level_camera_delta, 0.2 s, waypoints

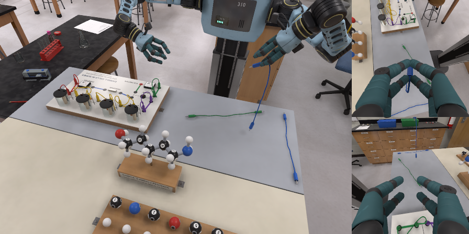R -47 485 866, 81 47 -36, -41 0 -91, 25, tips 19 -20 131, 19 20 131, -19 20 131, -19 -21 131. L 301 384 683, -51 81 28, 48 0 88, 0, tips 19 5 131, 19 -6 131, -19 -10 131, -19 7 131. Base. Camera 1585, 1 70 71, 100 -2 0

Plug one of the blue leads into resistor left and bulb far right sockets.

R500500500500500500499i500500500m500500500r500499500 L500500500t500489495i500519490m500520490r500481490 B508499504
